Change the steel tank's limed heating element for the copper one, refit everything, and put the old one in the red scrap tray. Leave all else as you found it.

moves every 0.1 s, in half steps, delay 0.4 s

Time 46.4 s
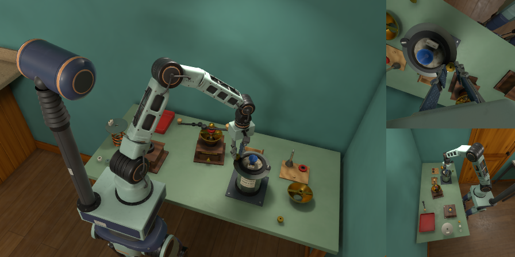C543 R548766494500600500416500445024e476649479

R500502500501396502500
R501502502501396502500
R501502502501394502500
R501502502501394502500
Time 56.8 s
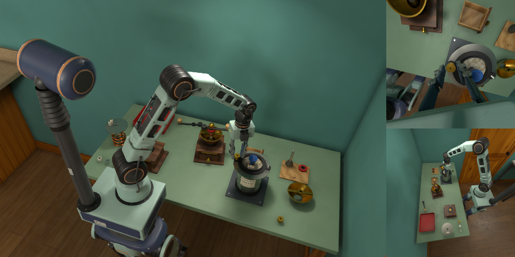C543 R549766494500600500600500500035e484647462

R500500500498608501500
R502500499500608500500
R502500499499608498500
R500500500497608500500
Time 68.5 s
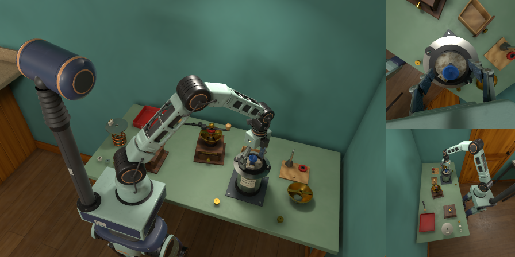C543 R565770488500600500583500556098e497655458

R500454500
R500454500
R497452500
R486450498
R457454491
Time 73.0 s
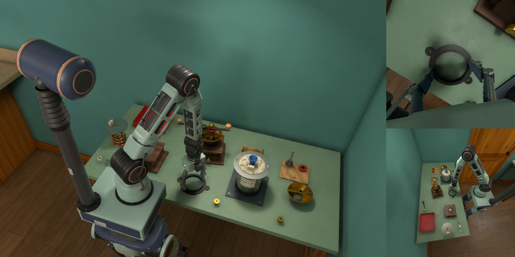C543 R499814493500600500583500556103e488658481

R500458500500506500488
R502428499500512500500
R504408499500520500478
R510398500500526500500
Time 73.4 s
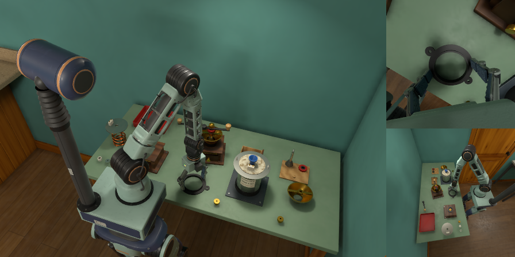C543 R499814493500600500583500556112e488658481

R516392498498528501486
R524394495498528501500
R534398496500528500486
R544406493500528500500
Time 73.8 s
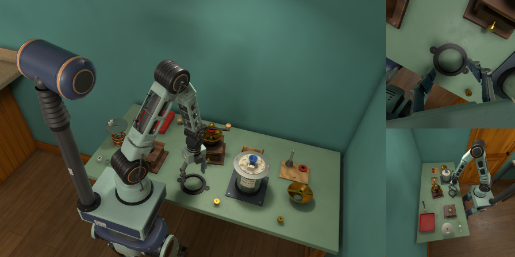C543 R500797493500600501589499546090e480648471

R556410490500530503487
R571420486500528503500
R583432486500528500486
R595448482500528500500
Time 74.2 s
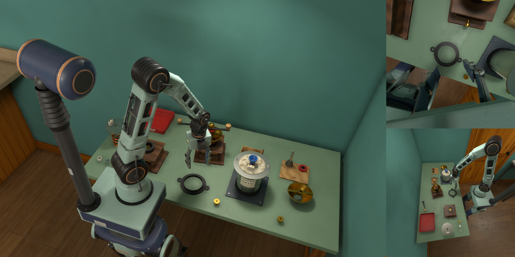C543 R505774492501600500596499527070e464638457

R601466480498528501489
R605478479497528500500
R605486479499528498500
R605494479500528497500
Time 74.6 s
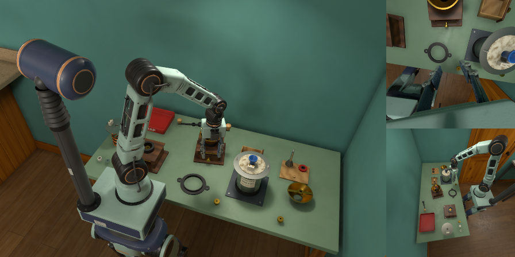C543 R523757488500600501600500504051e462636452

R607502478500528497500
R594520480499526498500
R573540485500524500500
R545552490500518497500
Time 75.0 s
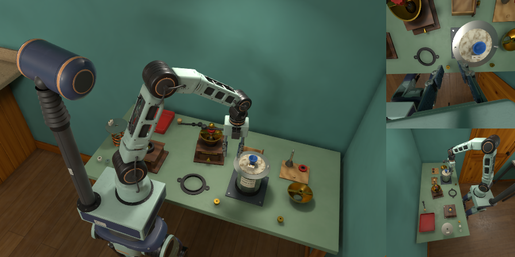C543 R543753484499600500599501485045e472640455

R518556497500508497500
R500550500
R498546501
R500532500
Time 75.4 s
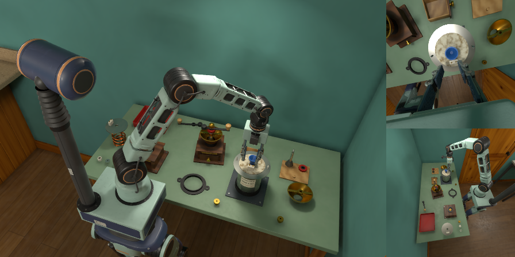C543 R563760480499600500594501466045e489649459

hold
R497502500
R498500501500500500473
R500500500
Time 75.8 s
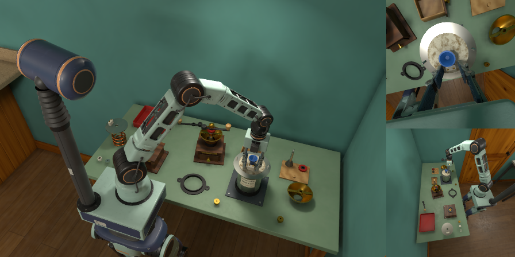C543 R563770480500600500594500465045e493652460

hold
hold
hold
hold
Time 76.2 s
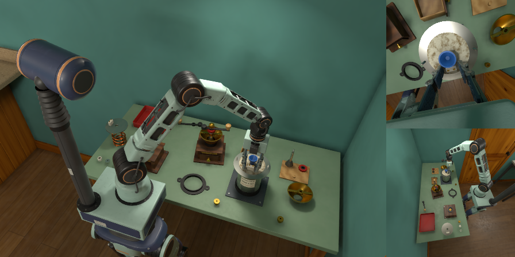C543 R562770480500600500594500465038e493652460

hold
hold
R500474500
R500446500
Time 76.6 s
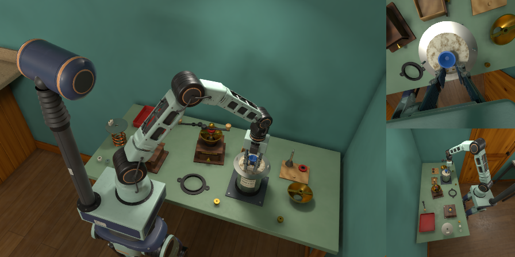C543 R563770480500600500594500465029e493652460

R501424502
R500416500
R503416500
R501418502
R500418500
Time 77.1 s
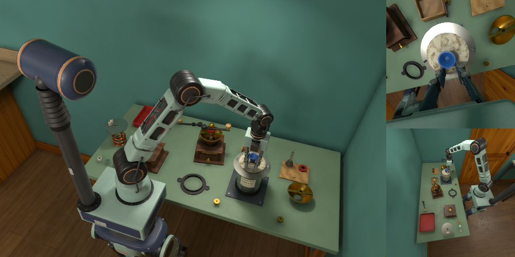C543 R562763480499600500594500465029e489649459

R498416501
R488412514
R474412528
R453426548
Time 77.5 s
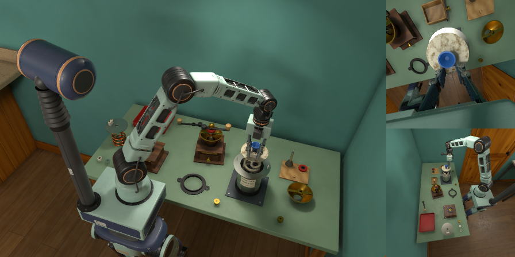C543 R563745480500600500594500465029e483645457

R436444562500498500500
R426458572
R424468573
R421476575
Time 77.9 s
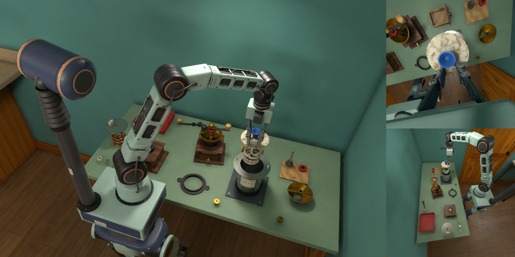C543 R560728483500600500594500465029e478643456

R421482575
R421486578
R421490575501498502500
R421492575
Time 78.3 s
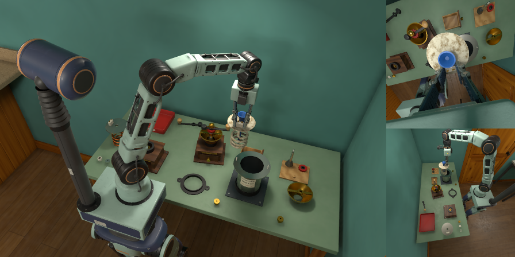C543 R545719498500600499594500466029e468639457

R421492575
R418494578
R419498576
R421500578502498499500
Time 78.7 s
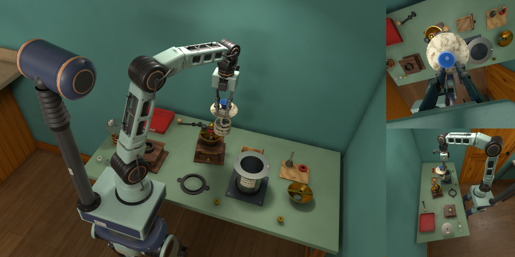C543 R525716517500600499594500466029e460637459

R422500577
R418502578
R419506576
R421508575501498502500
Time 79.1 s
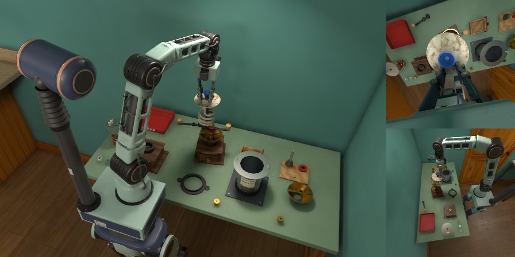C543 R510715531500600500594500466029e458637462

R421510575
R419516576
R421520575
R423524574
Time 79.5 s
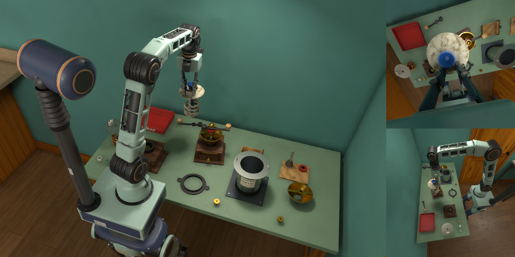C543 R490716550501600500594499467029e457640471

R423528574
R426538572
R426546569500498500500
R433554564
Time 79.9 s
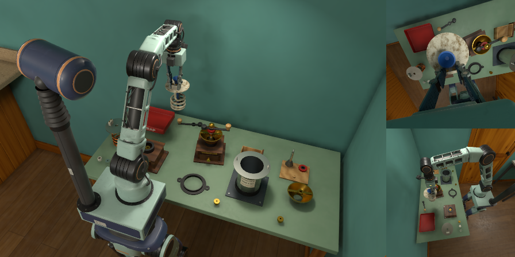C543 R475720565500600499595500468029e456643480

R438562561503498500500
R445574554
R452586546
R463596534e494542541
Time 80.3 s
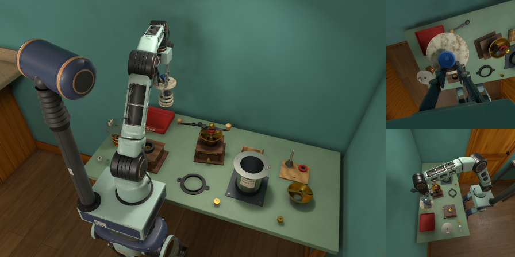C543 R457729582500600499595499469029e452654498

R475598523
R485586513
R495568506
R500538500
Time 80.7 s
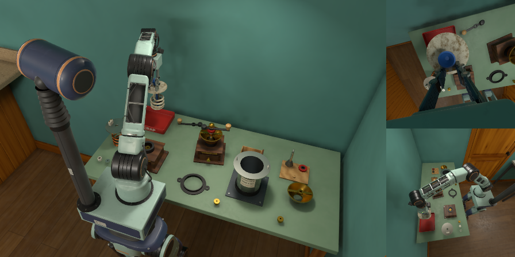C543 R446744593500600499595500469029e449662506

hold
hold
hold
hold
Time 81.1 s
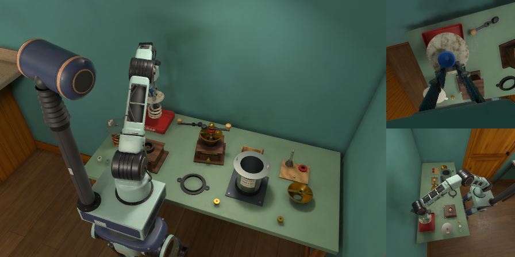C543 R442763597500600500595500469029e448669513

R503516498
R505536494
R505548494
R502546496
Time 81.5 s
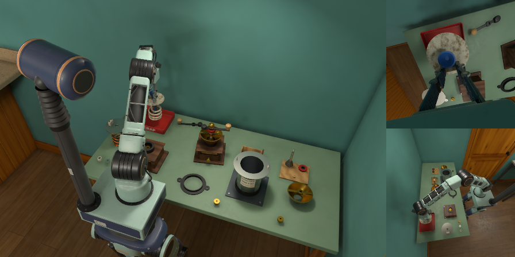C543 R442765596500600500595500469029e448670513

R500540497
R499532498
R500522500
R500516500
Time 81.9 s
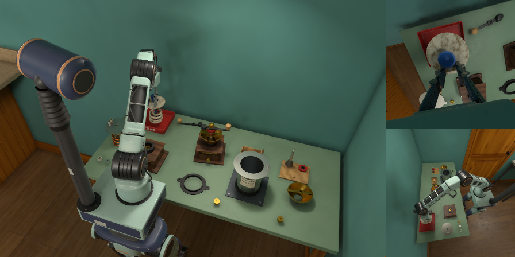C543 R443773595500600500595500469029e449672514

hold
hold
R500504500
hold
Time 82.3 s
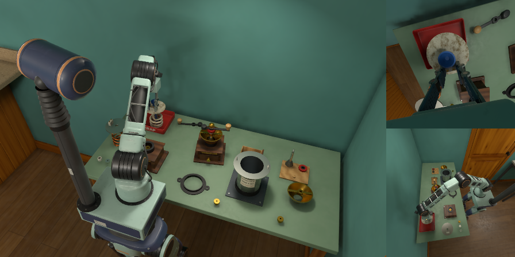C543 R443779595500600500595500469029e449674516

R500498500500500500500
hold
hold
hold
R500500500500500500529
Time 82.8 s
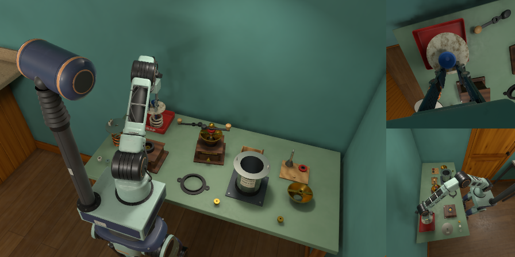C543 R443780595500600501595501469029e449674516

hold
hold
hold
hold
hold
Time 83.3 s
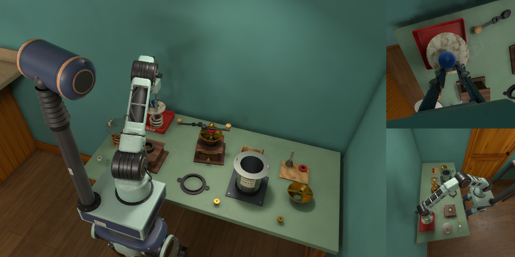C543 R443779595500600500595501469032e449674516

hold
R503496508502500499500
R505490518505500497500
R507484524506500498500
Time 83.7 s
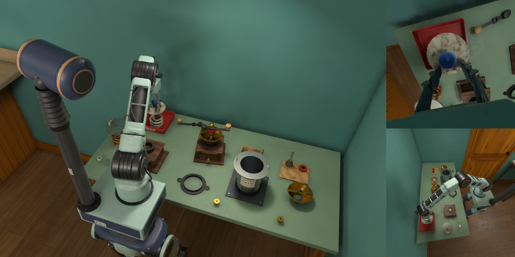C543 R443779595499600500595501469058e449674516

R508480526506500498500
R509480523508500497500
R506482523508500497500
R505488514
hold
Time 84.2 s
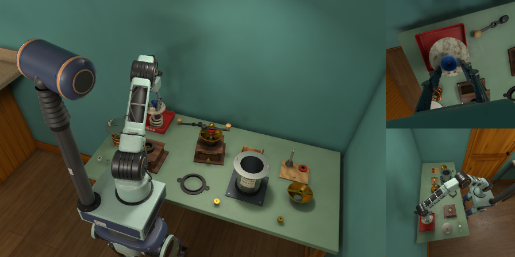C543 R444777599501600504595500469059e449674516

R501500502
R498500501500500500475
hold
hold
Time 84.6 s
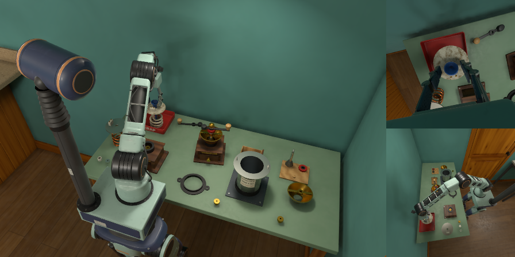C543 R446774603502600507595500469059e449674516

hold
hold
hold
R502500499500500500494
